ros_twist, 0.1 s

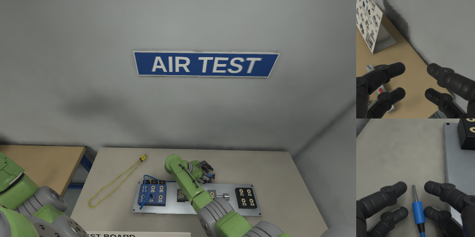R 480 -159 28, 11 -78 -62, -99 -14 0, 21, tips 18 -18 147, 18 19 146, -18 18 147, -18 -18 147. L 417 686 471, 44 62 -65, 82 -57 0, 26, tips 18 21 146, 18 -21 147, -18 -21 147, -18 21 147. Base. Camera 113 5 866, 68 2 -74, 3 -100 0

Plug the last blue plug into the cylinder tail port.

right_twist: {linear: {x: -0.009, y: 0.015, z: 0.000}, angular: {x: 0.00, y: 0.01, z: 0.11}}
right_gripper: {position: 0.013}
right_thumb: {thumb_x: 0.000, thumb_y: 0.028, thumb_z: 0.000}
right_index: {index_x: 0.000, index_y: -0.016, index_z: 0.000}
right_middle: {middle_x: 0.000, middle_y: -0.023, middle_z: 0.000}
right_ring: {ring_x: 0.000, ring_y: 0.023, ring_z: 0.000}
left_twist: {linear: {x: 0.000, y: 0.000, z: 0.000}, angular: {x: 0.00, y: 0.00, z: 0.00}}
left_gripper: {position: 0.026}
left_thumb: {thumb_x: 0.000, thumb_y: 0.000, thumb_z: 0.000}
left_index: {index_x: 0.000, index_y: 0.000, index_z: 0.000}
left_middle: {middle_x: 0.000, middle_y: 0.000, middle_z: 0.000}
left_ring: {ring_x: 0.000, ring_y: 0.000, ring_z: 0.000}
cmd_vel: {linear: {x: 0.000, y: 0.000}, angular: {z: 0.00}}
